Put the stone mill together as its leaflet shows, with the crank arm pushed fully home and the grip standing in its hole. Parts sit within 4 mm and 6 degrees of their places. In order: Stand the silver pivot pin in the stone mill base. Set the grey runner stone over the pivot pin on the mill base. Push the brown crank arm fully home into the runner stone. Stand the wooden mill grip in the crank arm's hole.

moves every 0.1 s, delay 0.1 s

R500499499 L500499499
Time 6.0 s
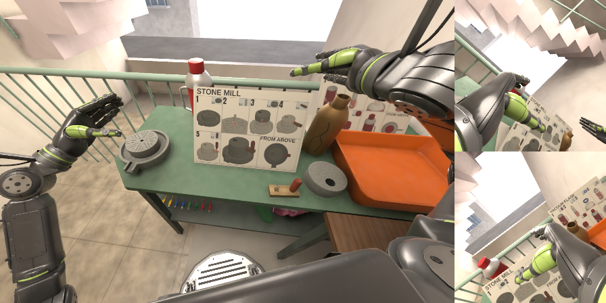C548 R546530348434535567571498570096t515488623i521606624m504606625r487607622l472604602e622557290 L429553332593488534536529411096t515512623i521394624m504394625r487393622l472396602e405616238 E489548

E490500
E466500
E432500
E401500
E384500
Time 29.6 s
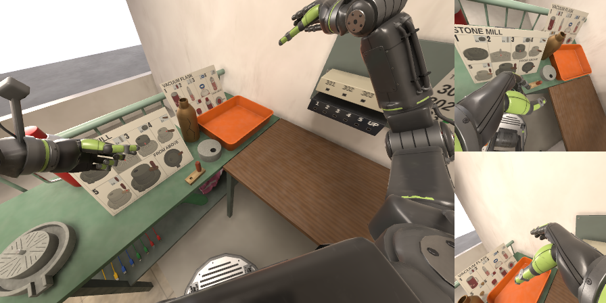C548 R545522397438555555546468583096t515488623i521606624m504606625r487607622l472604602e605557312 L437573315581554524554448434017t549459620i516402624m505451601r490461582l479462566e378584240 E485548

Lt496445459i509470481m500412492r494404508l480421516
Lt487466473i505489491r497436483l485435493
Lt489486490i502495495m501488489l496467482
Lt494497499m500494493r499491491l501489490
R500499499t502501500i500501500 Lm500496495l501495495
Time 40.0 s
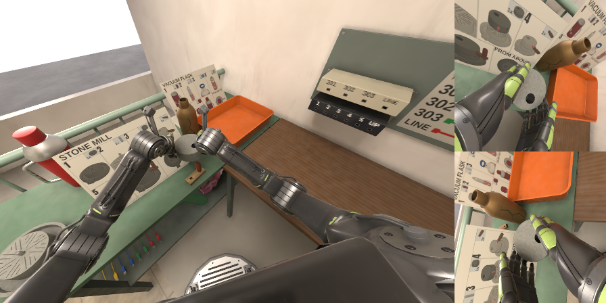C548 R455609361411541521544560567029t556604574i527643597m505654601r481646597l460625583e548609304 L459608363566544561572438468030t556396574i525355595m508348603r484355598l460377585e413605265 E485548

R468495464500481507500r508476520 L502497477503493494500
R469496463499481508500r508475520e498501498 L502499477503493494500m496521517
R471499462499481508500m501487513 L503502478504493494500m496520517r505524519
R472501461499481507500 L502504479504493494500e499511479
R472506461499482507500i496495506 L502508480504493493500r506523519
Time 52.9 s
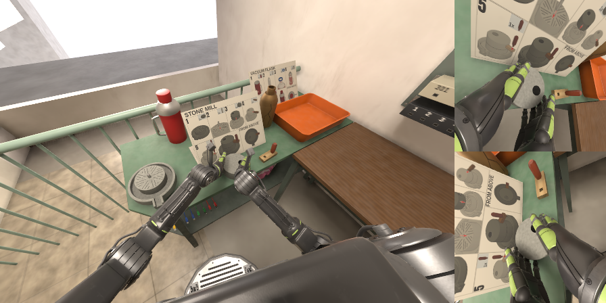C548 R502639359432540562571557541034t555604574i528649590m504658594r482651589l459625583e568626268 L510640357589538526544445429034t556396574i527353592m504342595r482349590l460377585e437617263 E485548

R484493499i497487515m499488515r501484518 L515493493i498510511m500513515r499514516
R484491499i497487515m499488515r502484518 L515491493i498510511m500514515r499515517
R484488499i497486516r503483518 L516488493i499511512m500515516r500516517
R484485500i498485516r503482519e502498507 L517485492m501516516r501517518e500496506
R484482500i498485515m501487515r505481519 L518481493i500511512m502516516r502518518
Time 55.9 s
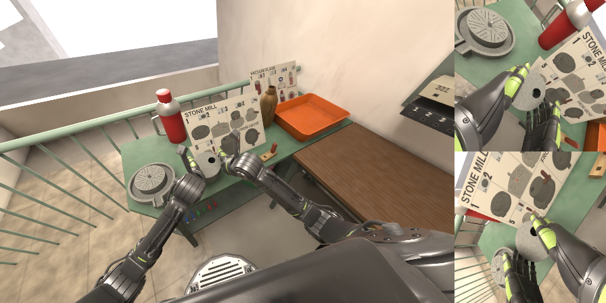C548 R475616341408538504529561574029t555604574i526642598m505653602r482646596l459625583e572618287 L479618343552542575580445475029t556396574i526356596m506347603r482354597l460377585e436623249 E485548

R464484485499482507500i498498503r507476520 L491483499504492496500m498515514
R464484485499482507500 L490484501504492496500m498515514
R465485485498481507500i498498502r507475520 L489486502504492496500m497515514e502499503
R464486485498481507500i499498502m500489511 L489486503505492496500e501499504
R464487485498482507500 L487486504505491496500e502499504
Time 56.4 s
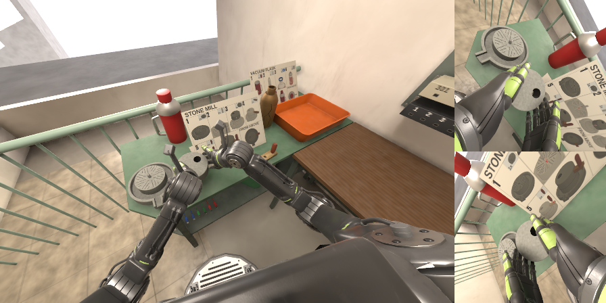C548 R465613339409537484511562578029t555604574i526643598m505654601r482646596l459625583e568615295 L468614342534542584584446493029t556396574i526356597m505347603r482354597l460377585e438624249 E485548

R463487485498482507500r507474521 L486486505505491497500m497515513
R463487486498481507500m500488511 L485487506505491497500m497514513
R463488486497481506500i499498502 L484489508505492497500
R463489486497482506500 L483490509505492497500
R463489486497482506500r507473521 L482490509505491498500
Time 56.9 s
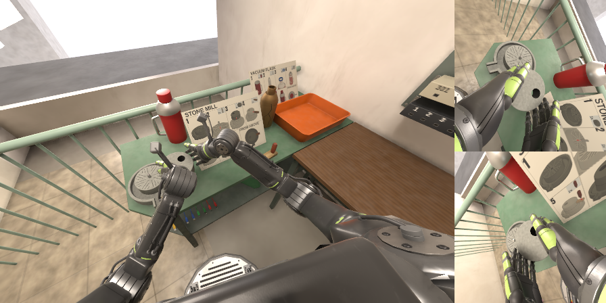C548 R451610338416537460490562578029t555604574i526643598m505654601r482646596l459625583e556609305 L453612342511543590583446515029t556396574i526356597m505347602r482354596l460377585e440623251 E485548

R463490485497481506500m500488512 L481490509506491498500
R463491486497481505500i500499501 L480491510506491498500
R463492486496482505500m499488512 L479492511506491498500m497514513
R463491487496482505500r507473521 L478492512506491498500
R463492487496482505500 L478492513506491499500r509524519
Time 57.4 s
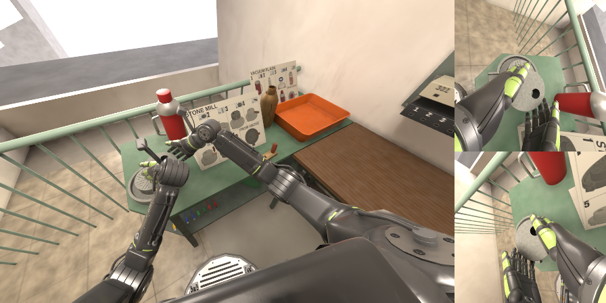C548 R438609338427536442473563573029t555604574i526643597m505654601r482646596l459625583e545603310 L439611342491543590578446533029t556396574i526356597m505347602r482354596l460377585e440622253 E485548

R465491486496483505500 L479492514506492499500
R469492485496485505500r507472521e466479506 L482492513506493499500m497513513
R505498498500502500500i500499501m500487513e504502499 L506498498500502500500
Rr508472522
Ri500501499r505475517 Lm497513511
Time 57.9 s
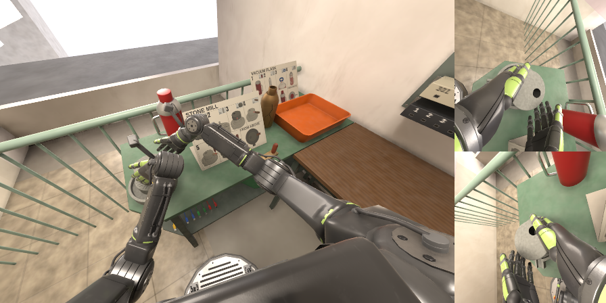C548 R433610341433539437468562572025t555604574i526642598m504646609r486634607l459625583e536595314 L432612342481546587573448544026t556396574i526356597m503353609r487363605l460377585e442621255 E485548

R500498496m500505496r498504498 Lm501496495r504515510
Rm500511490r494521485 Lm502488488r499487491
Rm500510490r494523483 L498500500501500500500m502487488r493479485
Rm500504495r496514488 Lr491482486
Rr498507493 Lr494490490
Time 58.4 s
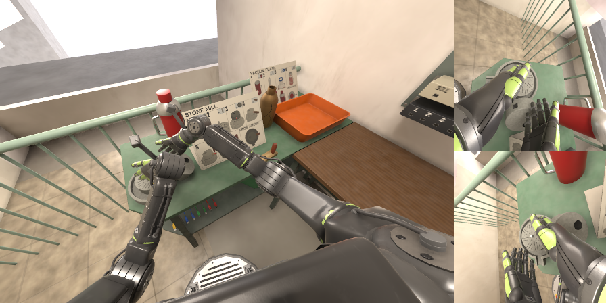C548 R432609339433536435466563570028t555604574i527643597m504652605r483640602l459625583e536597313 L432611344482544588574447541029t556396574i526356597m504348603r487361604l460377585e441621255 E485548

Rm500499500 L501498498r497496495
Rm500504495
hold
Rm500505494 B500501500
B499508496
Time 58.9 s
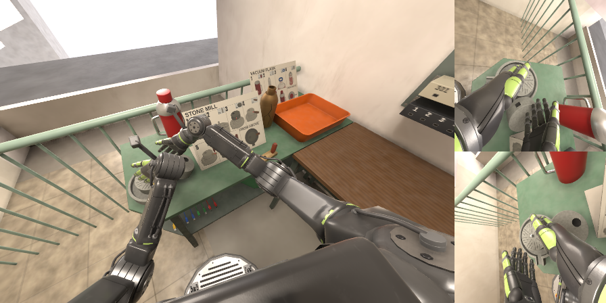C548 R432609339433536435466563570028t555604574i527643597m504650606r482645598l459625583e536597313 L432611344482543588574447541029t556396574i526356597m504347602r482355598l460377585e440621255 E485548

Rm500499500 B497520490
B495533483
Rm500504495 B494545478
B494552474
B493554473
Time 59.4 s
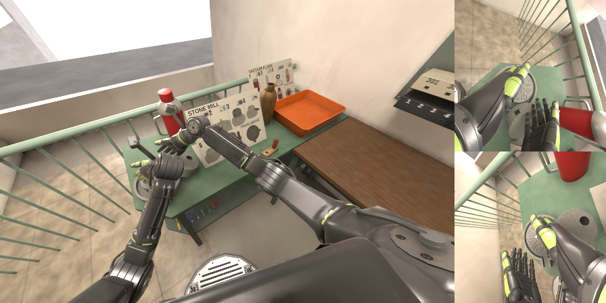C548 R431609339433536435466563570027t555604574i527643597m504649608r482645598l459625583e536597315 L431611343482543588574447541029t556396574i526356597m504347602r482355598l460377585e441622255 E485548

B493551474
Rm500499500 B494545477
B496534482
Rm500504495 B498521489
Rm500506493
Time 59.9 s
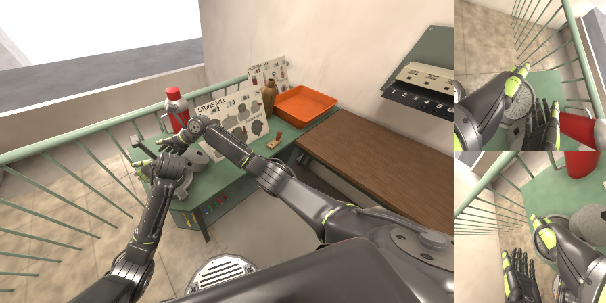C548 R433609340433536435466563570026t555604574i527643597m504647609r482645598l459625583e538597315 L433611344482543588574446541029t556396574i526356597m504347602r482355597l460377585e443621256 E485548

hold
hold
Rm500499500
hold
Rm500504495
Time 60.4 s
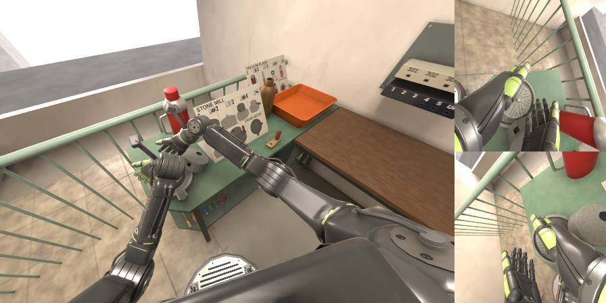C548 R432609339433536435466563570026t555604574i527643597m504648609r482645598l459625583e535597313 L432611344482543588574447541029t556396574i526356597m504347602r482355597l460377585e440621255 E485548

Rm500506493
hold
hold
R506496502499504500500m500499500 L504500503499504500500
R512494504497508501500 L506502506498509500500
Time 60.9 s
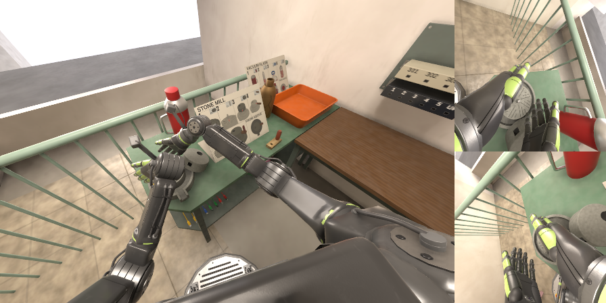C548 R432609340433536435466563570028t555604574i527643597m504651606r482645598l459625583e536597313 L432611344483543588574447541029t556396574i526356597m504347602r482355597l460377585e440621255 E485548

R518492506495512501500m500503495 L508504510498513500500
R521491508493515501500 L511505512497516501500
R523491510492516502500e522507498 L513504514495518501500
R523492510492517502500e524505498 L514503514494519500500
R523494509492517501500 L514503514494519500500
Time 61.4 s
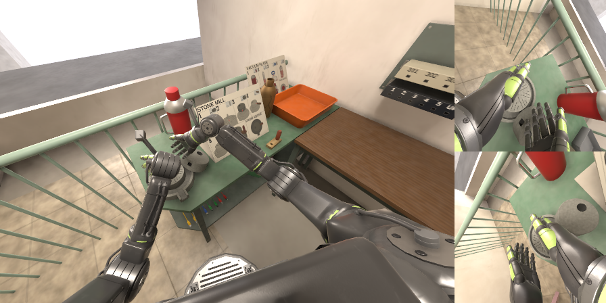C548 R442605345417528451483570569027t555604574i527643597m504650606r482645598l459625583e545601312 L438614351507549587583449522029t556396574i526356597m504347602r482355597l460377585e437621256 E485548

R522495509492517501500 L514502514494518500500e488491512
R521497509492517501500m500499500 L514501514493518500500e480487517
R520499509492516501500m500503496 L515501513492518501500e475483520
R520501510492516502500 L515501513492518501500e474479521
R520502510492517502500 L515500513492518500500e475476522
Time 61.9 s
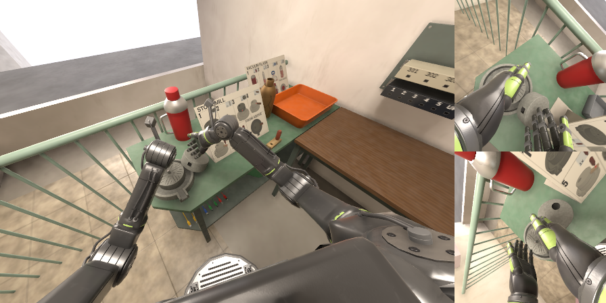C548 R453603352405521476502580560027t555604574i527643597m504649608r482645598l459625583e555605309 L447616358534560572587451500029t556396574i526356597m504347602r482355597l460377585e429615263 E485548

R519503510492517501500 L515499512491517500500e478474522
R517506510491516501500 L516499511491517501500e481472523
R517507511491516502500 L516499512491517501500e487473522
R517509511492517502500 L515499512491517501500e497477521
R517510512492517502500 L516498511491517500500
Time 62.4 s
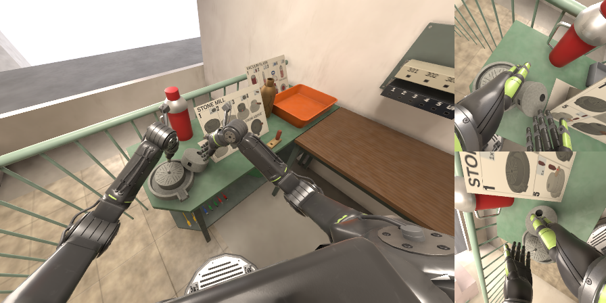C548 R462607359401516504516589543027t555604574i527643597m504650606r482645598l459625583e559609304 L456617365553570547584450481029t556396574i526356597m504347602r482355597l460377585e418601274 E485548

R516511512492517502500 L517498511492517500500
R515513512492517502500 L516498511492517501500
R514513513492516501500 L516498511492517501500
R513514513492516501500 L516498510492517501500
R512514512492515502500 L515499509493516501500
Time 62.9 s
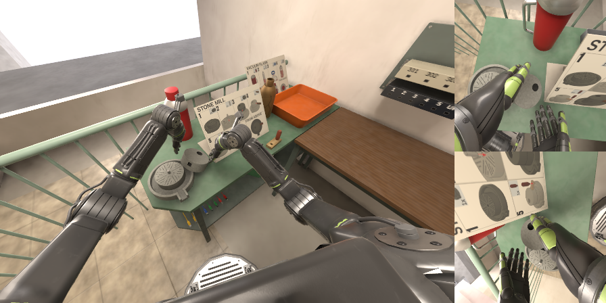C548 R471614369407517534524595520027t555604574i527643597m504650606r482645598l459625583e559614299 L466617371564576513574445462029t556396574i526356597m504347602r482355597l460377585e425589287 E485548

R509511509494512502500 L511499507495512500500
R506506506496508501500 L507498504496508500500
R503502503498504500500 L503498501
R501500500
hold
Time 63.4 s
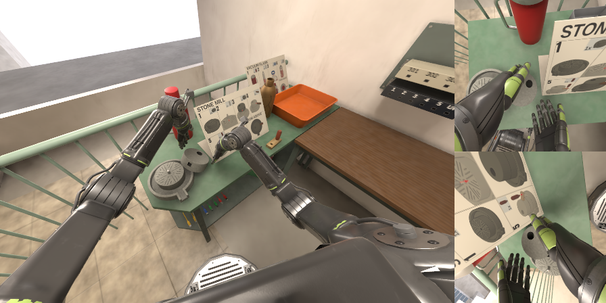C548 R474618373412518544525596510027t555604574i527643597m504650606r482645598l459625583e557615297 L470617373565576499568442456029t556396574i526356597m504347602r482355597l460377585e429584291 E485548

hold
hold
R493505496499500500500 L494507497499500500500
R487512494 L489515495
R485517492499500500500 L487519493499499500500
R487518491499500500500e495503495 L488518492499499500500
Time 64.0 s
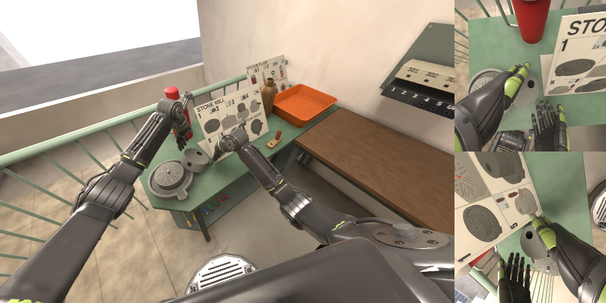C548 R471621371412518544525596509027t555604574i527643597m504650606r482645598l459625583e555616296 L467620372564577499569442457029t556396574i526356597m504347602r482355597l460377585e428585290 E485548

R490516492 L490516493
R493512495 L494514494
R492506497 L500509494
R491499500 L505504495
R490495502m500503496 L508502496
